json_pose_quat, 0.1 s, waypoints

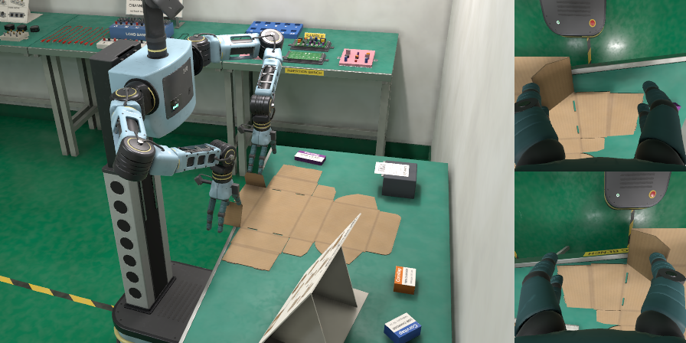R 353 -218 80, -1 -5 -100, 0 100 -5, 112, tips 19 -66 131, 19 74 127, -19 83 122, -19 -66 131. L 353 143 81, 0 5 -100, 0 100 5, 112, tips 19 66 131, 19 -85 121, -19 -83 122, -19 66 131. Base. Camera 1017 -1606 1193, -31 79 -53, 94 35 -2
{"right": {"position": [0.353, -0.218, 0.080], "rotation": [0.005, -0.001, -1.000, 0.025], "gripper": 0.112, "thumb": [0.019, -0.066, 0.131], "index": [0.019, 0.074, 0.127], "middle": [-0.019, 0.083, 0.122], "ring": [-0.019, -0.066, 0.131]}, "left": {"position": [0.353, 0.143, 0.081], "rotation": [0.002, -0.001, -1.000, -0.027], "gripper": 0.112, "thumb": [0.019, 0.066, 0.131], "index": [0.019, -0.085, 0.121], "middle": [-0.019, -0.083, 0.122], "ring": [-0.019, 0.066, 0.131]}, "base": [0.000, 0.000, 0.000]}

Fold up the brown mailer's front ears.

{"right": {"position": [0.351, -0.189, 0.062], "rotation": [0.003, 0.013, -1.000, 0.024], "index": [0.019, 0.066, 0.131], "middle": [-0.019, 0.066, 0.131]}, "left": {"position": [0.350, 0.115, 0.062], "rotation": [0.001, 0.013, -1.000, -0.025], "index": [0.019, -0.072, 0.128], "middle": [-0.019, -0.064, 0.132]}}
